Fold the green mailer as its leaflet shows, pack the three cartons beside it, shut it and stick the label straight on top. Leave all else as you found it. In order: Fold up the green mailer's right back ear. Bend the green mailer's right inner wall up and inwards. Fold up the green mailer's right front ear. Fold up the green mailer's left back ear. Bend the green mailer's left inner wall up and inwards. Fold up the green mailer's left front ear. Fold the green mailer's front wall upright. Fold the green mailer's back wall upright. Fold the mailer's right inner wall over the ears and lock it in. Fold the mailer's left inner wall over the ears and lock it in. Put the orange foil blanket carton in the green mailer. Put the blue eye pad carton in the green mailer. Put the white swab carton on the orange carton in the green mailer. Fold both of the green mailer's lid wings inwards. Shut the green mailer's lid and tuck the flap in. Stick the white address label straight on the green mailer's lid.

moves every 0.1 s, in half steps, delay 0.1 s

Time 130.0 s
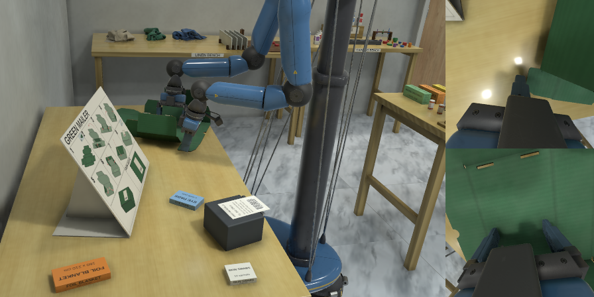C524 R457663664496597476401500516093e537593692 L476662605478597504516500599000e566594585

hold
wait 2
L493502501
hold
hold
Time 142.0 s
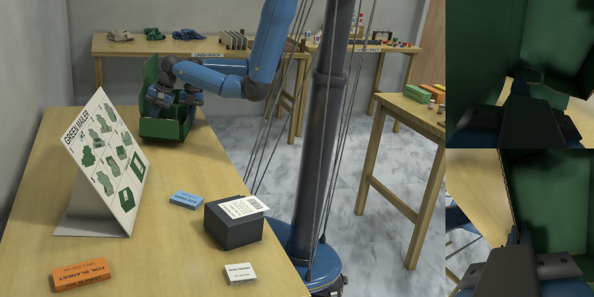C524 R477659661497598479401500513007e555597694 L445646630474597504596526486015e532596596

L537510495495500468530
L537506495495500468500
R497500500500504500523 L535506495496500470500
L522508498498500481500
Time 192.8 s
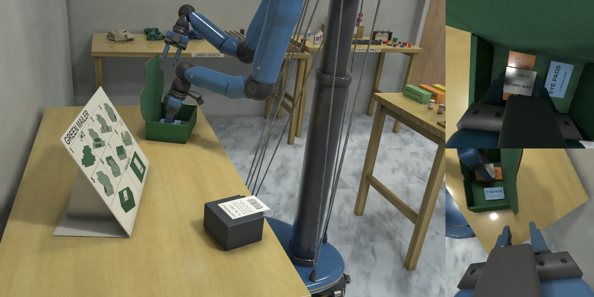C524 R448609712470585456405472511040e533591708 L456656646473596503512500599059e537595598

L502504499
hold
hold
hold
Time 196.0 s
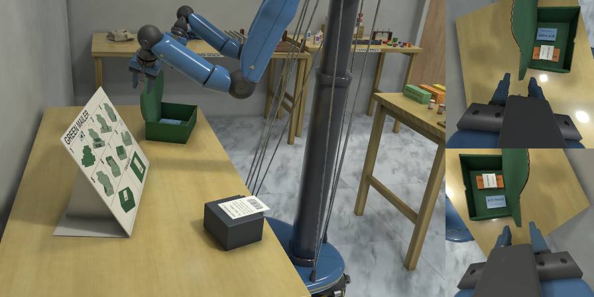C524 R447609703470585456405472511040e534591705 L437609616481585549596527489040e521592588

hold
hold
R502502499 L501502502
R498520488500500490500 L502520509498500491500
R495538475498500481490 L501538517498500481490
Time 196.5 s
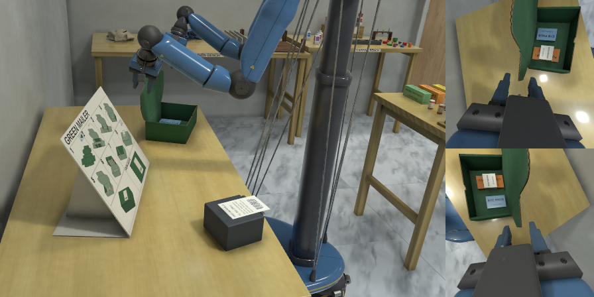C524 R447610702471585456404473511040e534592705 L437610617482585549596526489040e521592588

R496544473498502478500 L502542522499500480500
R499540477499502483472 L502540519499500483472
R503526485500500487500 L506526513499500486500
R506512492500500490468 L508510506498500491460
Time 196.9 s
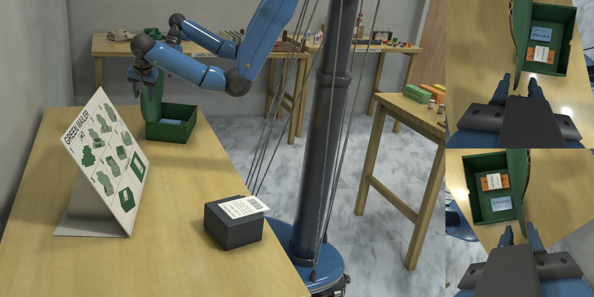C524 R446620696485588455401489511017e530590704 L438620622496588548599511489027e517590589

L507502502499500496500
R504502499499500498500
hold
R502506496499502498500 L500500500500496500500
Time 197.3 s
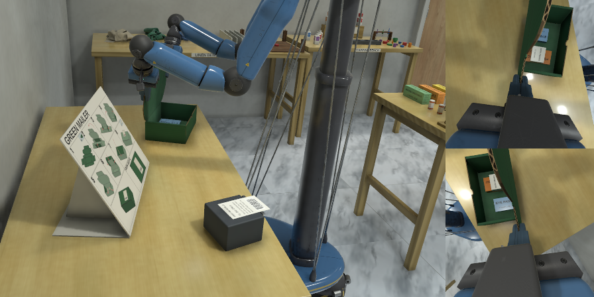C524 R447620696486588455401491512002e530590704 L439620622498588547599509488005e517590590

R510506497497518503500 L507502499503480503500
R521508493496538508500 L518502500506460508500
R530510489493558511500 L530504501508440509500
R534512485490574510500 L536506506512426508500
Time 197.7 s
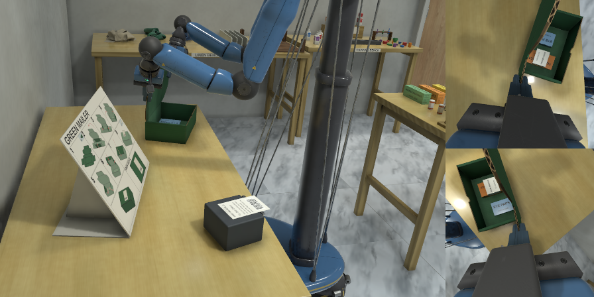C524 R450620696474586457406487532002e536593702 L442620622484586548599512511005e525593589

R533514481486582511500 L537508511515420509500
R531514477485582513500 L534510516517418512500
R525516474485578513500 L529512520519422513500
R522516474485572513500 L528512521521428513500
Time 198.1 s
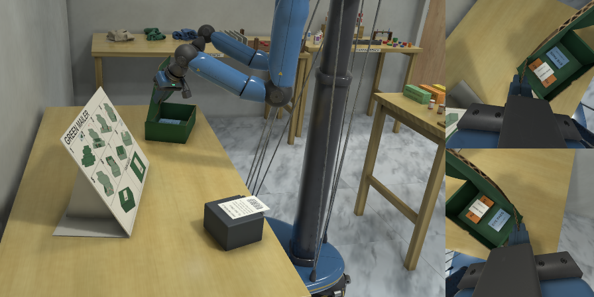C524 R457622692443578475445485582002e564597695 L450622624451579536573515567005e551597588

R521516475483562514500 L525512521521434513500
R518516478483554514500 L521514519519442513500
R516516479483552514500 L517514517519448513500
R516518482484546518500 L517516514520456518500
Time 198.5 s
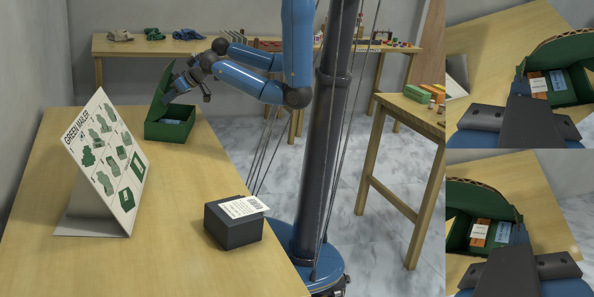C524 R462625686425566501495494600002e584594698 L455625628427567516527506596002e566595579

R516522484485538523500 L519520513518464522500
R518522488488530526500 L519522510517470524500
R521526493494516528500 L519524505513482528500
R522530498501504533500 L522528498507494533500
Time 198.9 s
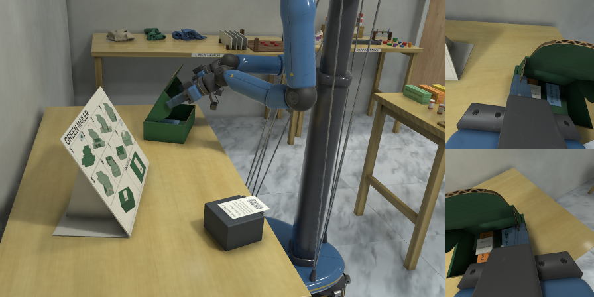C524 R465628684415551513517503598002e588593704 L459629630415552506505497600002e567594573

R520530499504500533500 L517530496502502534500
R517528499504498530500 L515528496501502533500
R513524500505498525500 L512524495500502526500
R508520501505496519500 L507520496499504521518
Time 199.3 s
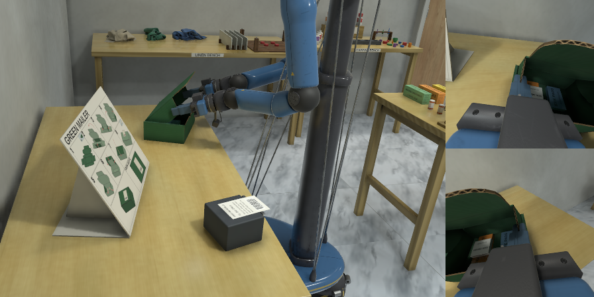C524 R469635683405528513515504599002e592591709 L463635630404528508508497600002e569593568

R506512501505498512500 L504512499499502514500
R502504499
hold
hold
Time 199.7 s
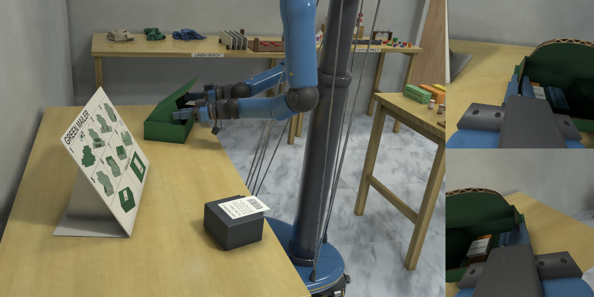C524 R469637683403521513513502599002e591591709 L464637629403520510509498600020e568593568

hold
hold
L510496497498500488500
L527492496497500471500
L540492495495500460500
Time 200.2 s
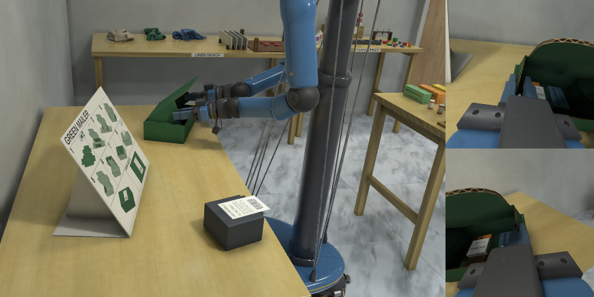C524 R469637683403521513513502599002e591591710 L464637629403524509509498600020e568593567

L545490494494500455510
L544476490496500457500
L544458484495502463500
L543438483495502463500
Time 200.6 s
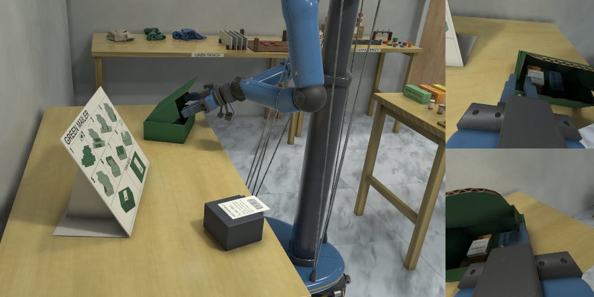C524 R469637683403521513513502599002e591591709 L475632627418556508509499600030e573589560

L544422484494500455500
L535412505494502455500
L518408529494502458500
L488430549496500470500
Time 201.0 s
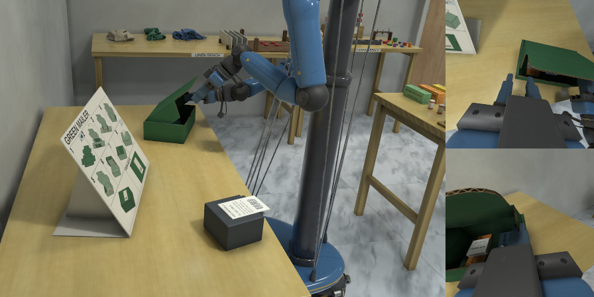C524 R469637683403521513514502599002e591591709 L484616626436577507511500599030e572591564

L457460561
L446488554
L452506539
R500502500500500500500 L480520519
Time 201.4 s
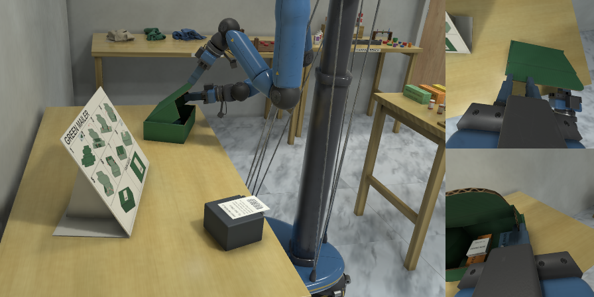C524 R469637683403521513513502599002e591591710 L476607639447585506511500599030e553597585

L511528504
L529532497
R500500500 L530536496
L530550496
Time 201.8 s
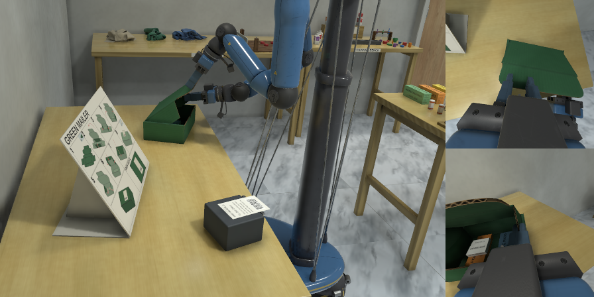C524 R469637683403520513513502599002e591591709 L477612640447585506511500599030e556597582

L530562496
L522534495
L509484498
L502472499
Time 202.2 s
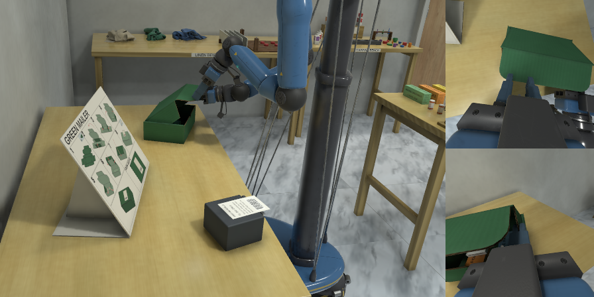C524 R469637683403520513513502599002e591591709 L483621639447585506511500599030e560595575

L498486501
hold
hold
L500500500
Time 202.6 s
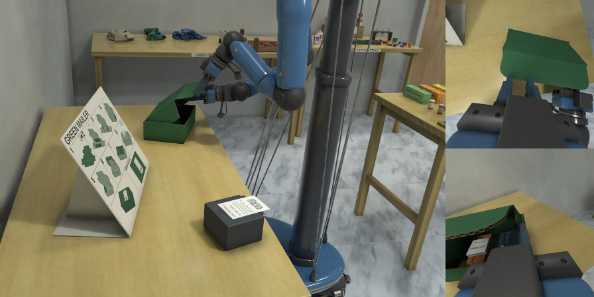C524 R469637683403521513513502599002e591591709 L483618639447585506511500599030e560596576

hold
hold
L499502498
R499502498
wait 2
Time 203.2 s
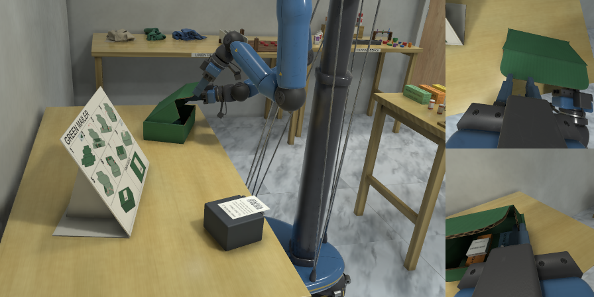C524 R469637683403520513513502599002e591591709 L483618639447585506511500599030e560596576

R500500500499500498518
hold
hold
hold
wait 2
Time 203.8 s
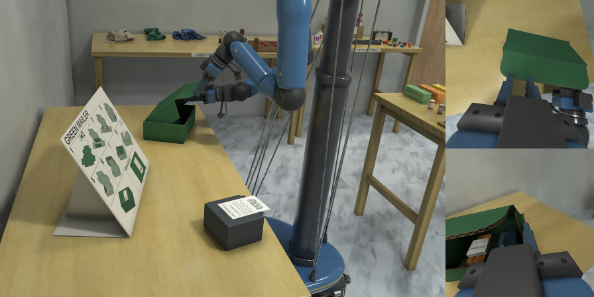C524 R469637683403521513513502599020e591591709 L483618639447585506511500599030e560596576

hold
R504498499500500490500
R515494496498502476500
R526492494496504464500
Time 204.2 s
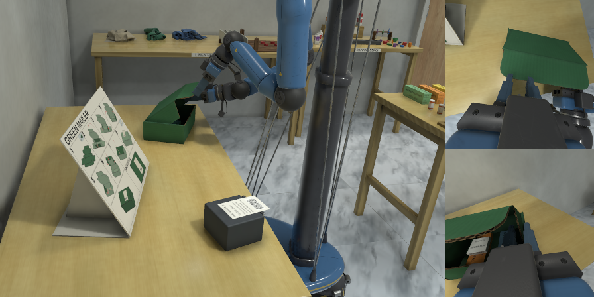C524 R471636683405529513514502599020e592591711 L483618639447585506511500599030e560596576

R539492494496502457500
R537492501495498460480
R519494520497496468500
R502494537499498477500
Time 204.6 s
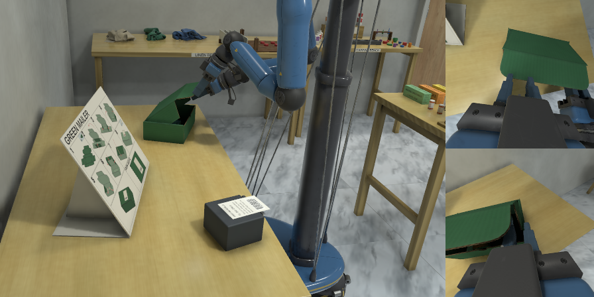C524 R478635683416553512515501599020e596589713 L483618639447585506511500599030e560596576

R497492541499498480500
R490490544502494477500
R473488548510488471500
R461484550513484466500
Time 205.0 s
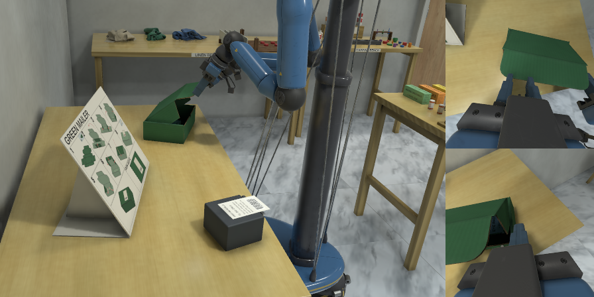C524 R476633693427567510511498599000e599589703 L483618639447585506511500599030e560596576

R450490536515472467500 L497500500
R439500514517456473500
R425508500520440471500
R412512497523428465500
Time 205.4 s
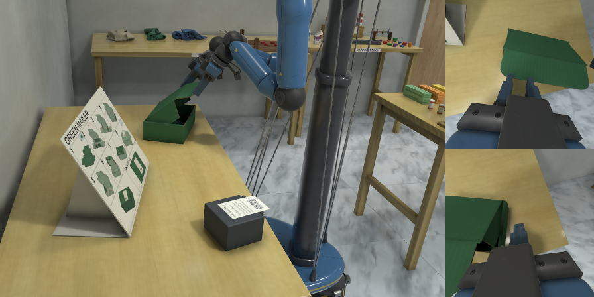C524 R464631699442582501482486597000e580595694 L483618639447585506511500599030e560596576

R405510498525424464500
R405508498525422464500
R417508478525420464500
R436508447523422465500
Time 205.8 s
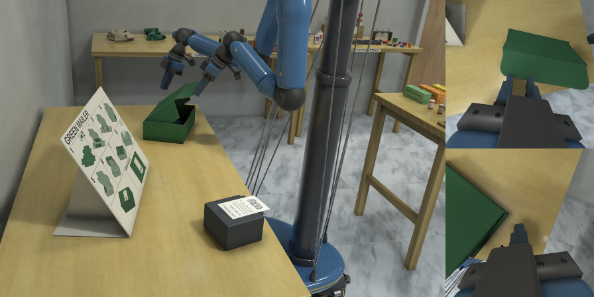C524 R443634698470595491427484566000e543595697 L483618639447585506511500599030e560596576

R458506423523426468500
R481506407521432469500
R490506400516454479500
R487506396506482492500
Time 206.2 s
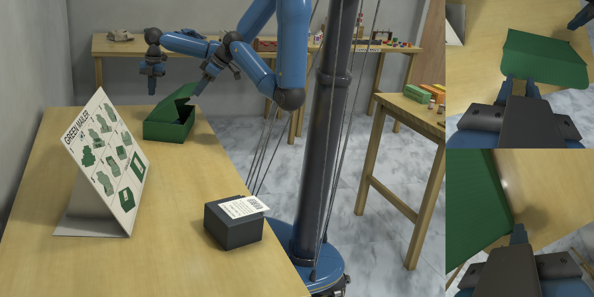C524 R434636677499600500401499514000e514582688 L483618639447585506511500599030e560596576

R486508398
R484510399
R488528409
R491558430
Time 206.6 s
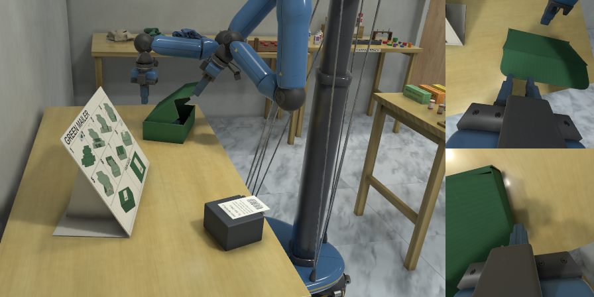C524 R431640655500600501401500513000e507576678 L483618639447585506511500599030e560596576

R496568457
R500560484
R506550498498500501500
R513544500
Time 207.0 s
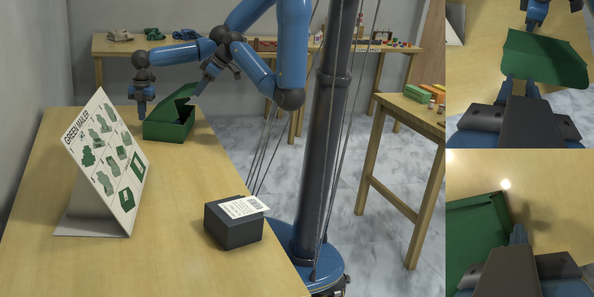C524 R431653649500600500401500513000e504572674 L483618639447585506511500599030e560596576

R516534500
R513522500
R506510501
hold
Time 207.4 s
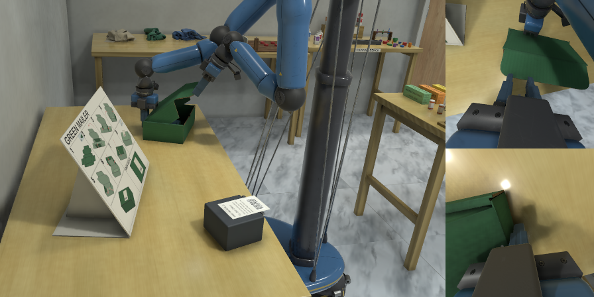C524 R434659649500600500401500513000e505572674 L483618639447585506511500599030e560596576

R500500500
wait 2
L493514501500502503500
R500502503 L484532500502504509500
L479546499503504513500
